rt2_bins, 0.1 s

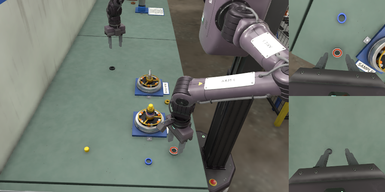R 567 -262 121, 0 0 -100, -85 -53 0, 52. L 245 401 49, 0 0 -100, 51 -86 0, 55. Base. Camera 377 1003 762, 0 -78 -62, -100 -4 5

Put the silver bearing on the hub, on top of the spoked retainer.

0 128 128 128 128 128 128 135 128 128 128 128 128 128 127 128 128 128
